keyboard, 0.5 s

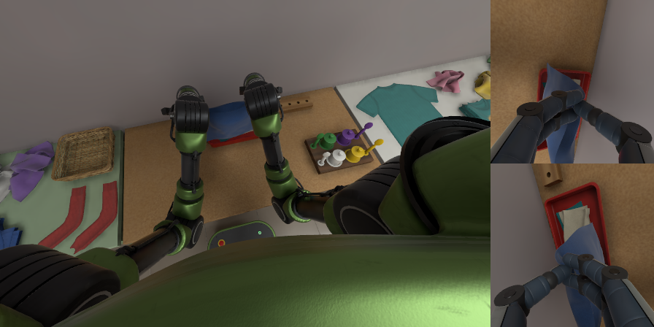R 22 515 486, -5 90 44, 9 44 -89, 0, tips 0 -10 142, 12 -2 145, -12 -6 142. L -179 515 434, -14 90 42, -28 -44 85, 0, tips 0 11 141, 12 3 145, -12 0 142. Base. Camera 795, 0 91 42, 100 0 0

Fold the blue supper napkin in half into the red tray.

B 6 -65 0.0
